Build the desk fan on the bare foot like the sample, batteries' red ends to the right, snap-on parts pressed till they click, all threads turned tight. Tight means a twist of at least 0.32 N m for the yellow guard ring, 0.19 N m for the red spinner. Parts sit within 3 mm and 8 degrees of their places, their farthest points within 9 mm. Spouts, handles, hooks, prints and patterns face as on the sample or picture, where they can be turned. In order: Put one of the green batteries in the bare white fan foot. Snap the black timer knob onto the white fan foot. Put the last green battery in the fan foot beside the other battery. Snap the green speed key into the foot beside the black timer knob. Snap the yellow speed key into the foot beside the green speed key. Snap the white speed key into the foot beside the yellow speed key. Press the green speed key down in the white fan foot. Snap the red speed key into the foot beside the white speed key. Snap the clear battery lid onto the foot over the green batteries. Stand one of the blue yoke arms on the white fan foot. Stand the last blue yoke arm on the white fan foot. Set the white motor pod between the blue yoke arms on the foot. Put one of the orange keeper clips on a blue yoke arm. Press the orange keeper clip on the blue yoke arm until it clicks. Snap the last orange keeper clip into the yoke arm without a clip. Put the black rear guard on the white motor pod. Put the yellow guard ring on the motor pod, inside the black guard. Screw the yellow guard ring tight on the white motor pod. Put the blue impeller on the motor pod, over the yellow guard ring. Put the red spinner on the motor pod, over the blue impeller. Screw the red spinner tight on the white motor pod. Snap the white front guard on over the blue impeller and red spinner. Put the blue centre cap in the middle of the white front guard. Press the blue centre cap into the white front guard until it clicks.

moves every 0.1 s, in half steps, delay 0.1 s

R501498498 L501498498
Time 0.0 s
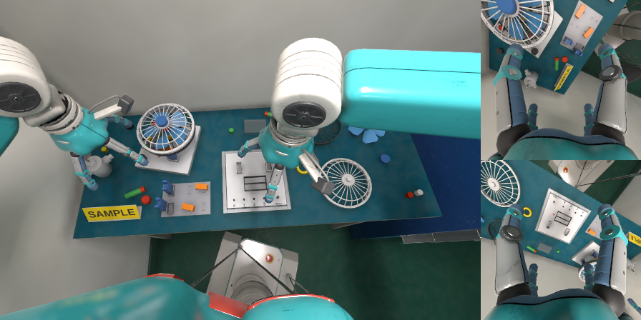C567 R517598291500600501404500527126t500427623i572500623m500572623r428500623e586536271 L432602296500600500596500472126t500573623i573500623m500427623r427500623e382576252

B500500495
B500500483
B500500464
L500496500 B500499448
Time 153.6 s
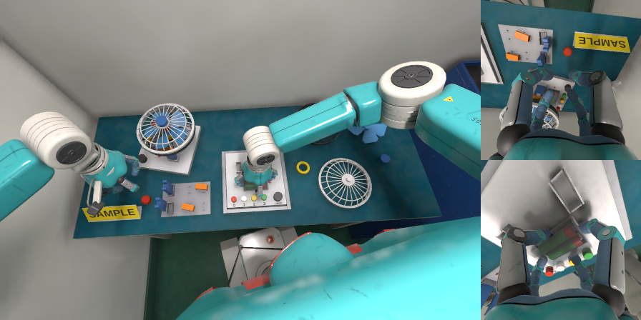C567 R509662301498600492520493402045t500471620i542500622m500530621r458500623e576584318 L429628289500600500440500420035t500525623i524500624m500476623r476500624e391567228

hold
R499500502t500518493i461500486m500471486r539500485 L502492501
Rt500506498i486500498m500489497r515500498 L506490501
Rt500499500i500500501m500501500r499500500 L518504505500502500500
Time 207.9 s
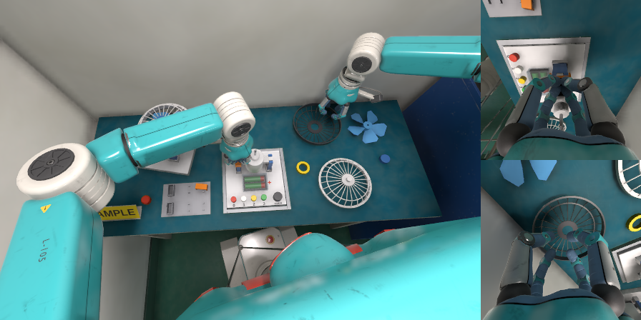C567 R570648357500600500404499470030t500478623i521500623m500521623r479500623e627570320 L496644312501600501427500569004t500509623i509500623m500492624r491500624e434579274

L476490486500484500500t500503500i503500500m500496500r496500500
L462506478500464500500t500511500i511500500m500489500r489500500
L455518475500444500500t500515500i516500500m500484500r484500500
L453524474498428499500
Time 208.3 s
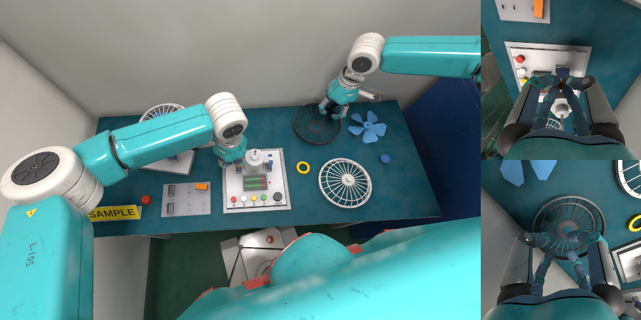C567 R570648357499600500404499470030t500478623i521500623m500521623r479500623e627570320 L492642310501600501422500562011t500513623i512500623m500488623r488500623e429579272

L455524475497416501500
L458524476499414502500
L458524476499412502500
L456526476500412500500
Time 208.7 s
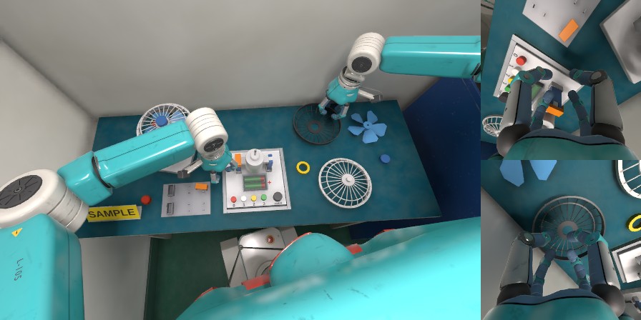C567 R570648357500600500404499470030t500478623i521500623m500521623r479500623e627570320 L482647305500600500401500512039t500526623i526500623m500474623r474500623e421585264

L455528475500416500500
L454532472500430500500
L453534474499448502500
L467530481499472502500
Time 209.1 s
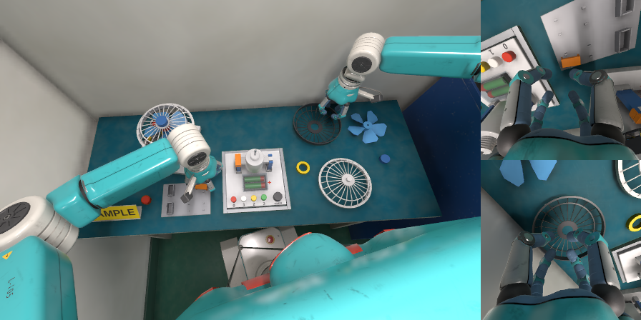C567 R570648357499600500404499470030t500478623i521500623m500521623r479500623e627570320 L471655299500600500415500447040t500526623i527500623m500473623r473500623e414591255

L483522489500490500500
L496512495
L499502497
hold
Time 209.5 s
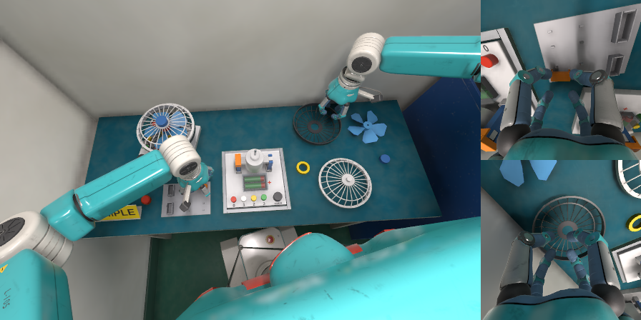C567 R570648357500600500404499470030t500478623i521500623m500521623r479500623e627570320 L466660296500600499423500436040t500526623i527500623m500473623r473500623e412594250

hold
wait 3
L500502500
L502510501
L503520499
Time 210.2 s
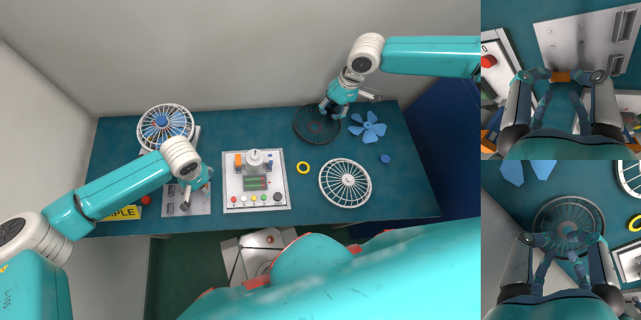C567 R570648357500600500404499470030t500478623i521500623m500521623r479500623e627570320 L466661297500600500423500436040t500526623i527500623m500473623r473500623e412594250

L501524498502500501500
L501520498
L501514498t500495500i495500500m500504500r504500500
Lt500494500i489500500m500511500r511500500
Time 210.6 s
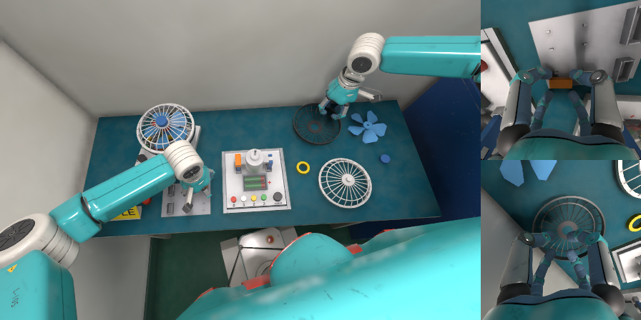C567 R570648357500600500404499470030t500478623i521500623m500521623r479500623e627570320 L467666297499600500423500436040t500526623i527500623m500473623r473500623e414596250

Lt500494500i495500500m500510500r508500500
Lt500494500i494500500m500505500
Lt500494498i492500497m500507497r507500497
Lt500485492i477500488m500521488r521500489
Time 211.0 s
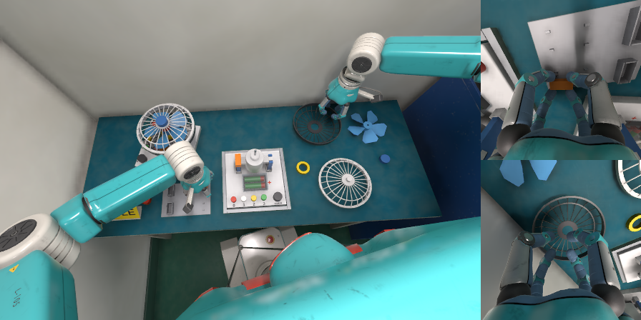C567 R570648357500600500404499470030t500478623i521500623m500521623r479500623e627570320 L467666296500600500423500436026t500520624i520500624m500480624r480500624e414596250

Lt500478486i469500478m500531479r531500479
Lt500482489i473500482m500527483r527500483
Li474500484m500525484r525500484
Li473500483m500527483r527500483
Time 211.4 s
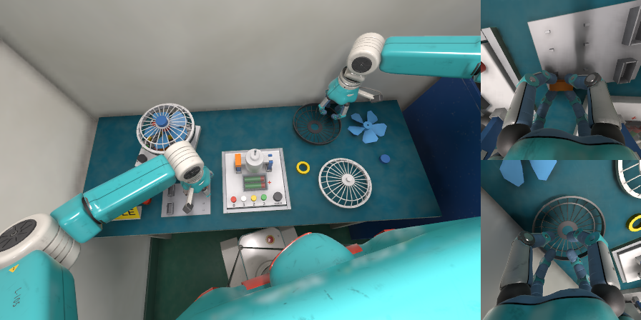C567 R570648357500600500404499470030t500478623i521500623m500521623r479500623e627570320 L467666297499600500423500436021t500517622i517500622m500483622r483500622e414596250

Lt500482488i472500481m500528481r528500481
L500496500t500481488m500529480r529500480
L500486500i471500480
L503472499t500479487i469500478m500531478r531500478
L515454497i468500477m500532477r531500477
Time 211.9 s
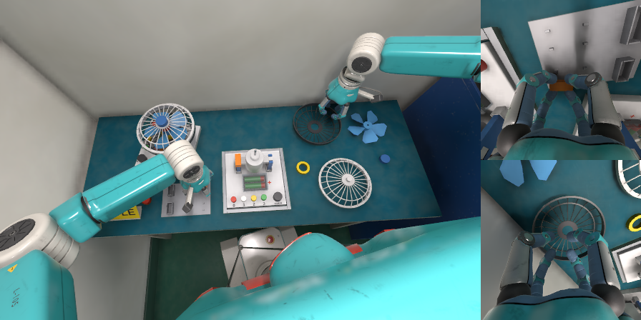C567 R570648357500600500404499470030t500478623i521500623m500521623r479500623e627570320 L467665297499600500423500436021t500517622i517500622m500483622r483500622e414596250

L532444494
L561436491
L586430490
L598428492e553488558
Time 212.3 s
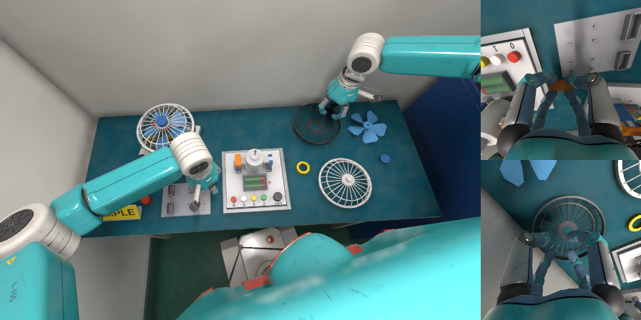C567 R569648357500600500404499470030t500478623i521500623m500521623r479500623e627570320 L473655296499600500423500436021t500517622i517500622m500483622r483500622e415593254

L602428498e565484562
L600428511e576482563
L597426525501494498500e581476561
L579436531500472500500e573476551
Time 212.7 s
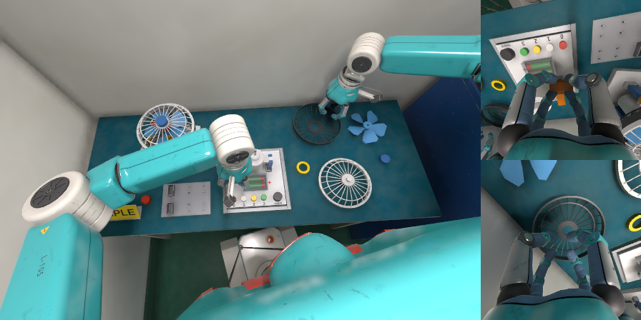C567 R569648357500600500404499470030t500478623i521500623m500521623r479500623e627569320 L497638297499600500423500436021t500517622i517500622m500483622r483500622e429590267

L559450530500448500500e557464542
L543462526500434500500e543470531
L532470525500430500500e533470523
L527476523502428501500i468499477m500531477r531499478e528474519
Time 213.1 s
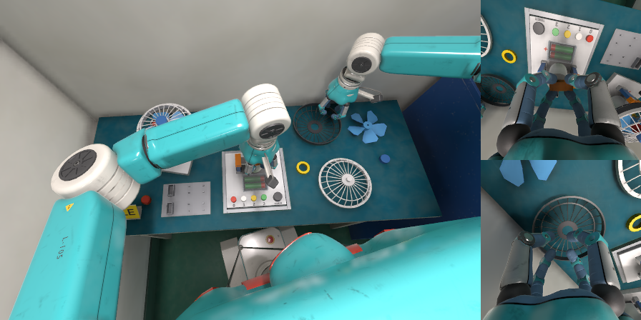C567 R570648357500600500404499470030t500478623i521500623m500521623r479500623e627570320 L509628303499600500453499412021t500517622i517500622m500483622r483500622e442583276

L525480522502428501500e529484515
L524484519502428501500e529492510
L526488520502428501500e529482513
L525496522502428501500e530484511
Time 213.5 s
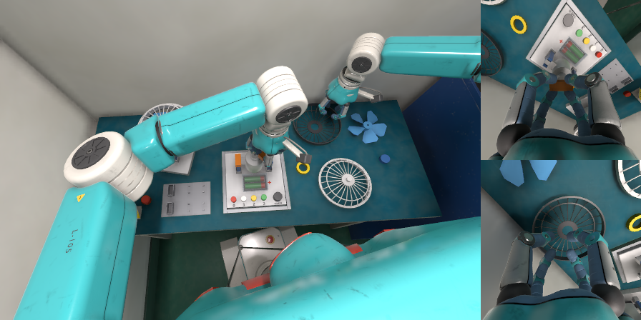C567 R570648357500600500404499470030t500478623i521500623m500521623r479500623e627570320 L514624308498600500505500400021t500517622i517500622m500483622r483500622e449580279

L525508522502428501500e531502505
L520522517504428500500e530518499
L514538512504430502500
L505552507502442501500
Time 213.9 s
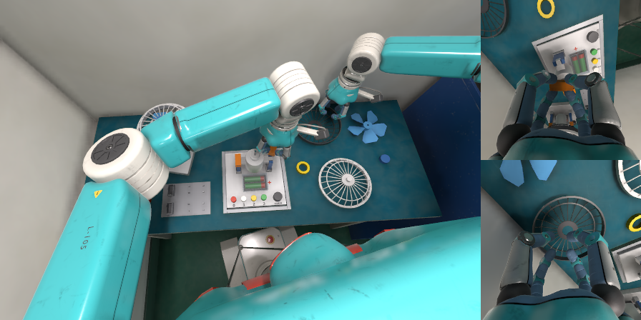C567 R570648357500600500404499470030t500478623i521500623m500521623r479500623e627570320 L519628313497600501555502416021t500517622i517500622m500483622r483500622e455579281

L501560503502458501500i468499477r531499478
L500548500502478501500i468499477r531499478
L499532497i468499477r531499478
L499516497i468499477r531499478
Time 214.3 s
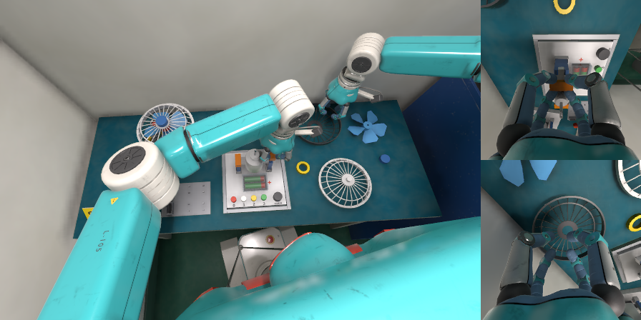C567 R569648357500600500404499470030t500478623i521500623m500521623r479500623e627570320 L520639313496600500575503434021t500517622i517500622m500483622r483500622e458586278

Li468499477r531499478
Li468499477r531499478
Li468498477r531498478
Li468498477r531498478
Li468498477r531498478
Li468498477r531498478
Li468498477r531498478
Li468498477r531498478
Li468498477r531498478
L501498498i468498477r531498478
L503500499499502502500i468498477r531498478
L503504499498504504500i468498477r531498478
